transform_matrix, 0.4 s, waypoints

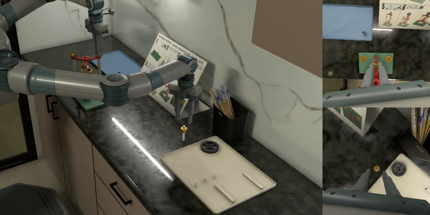R 696 -520 115, 0 1 -100, 50 -87 -1, 47. L 575 57 225, 1 0 -100, 19 -98 0, 16. Base. Camera -242 -1807 1140, 46 72 -52, 85 -53 1
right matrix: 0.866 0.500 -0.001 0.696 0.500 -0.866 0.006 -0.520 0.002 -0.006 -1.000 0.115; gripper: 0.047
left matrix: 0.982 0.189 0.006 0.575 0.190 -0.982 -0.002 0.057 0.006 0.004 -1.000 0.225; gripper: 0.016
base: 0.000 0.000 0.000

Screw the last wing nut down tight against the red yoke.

right matrix: 0.873 0.488 -0.001 0.697 0.488 -0.873 0.007 -0.520 0.003 -0.006 -1.000 0.115; gripper: 0.048
left matrix: 0.746 0.666 0.005 0.576 0.666 -0.746 0.001 0.057 0.005 0.002 -1.000 0.225; gripper: 0.046
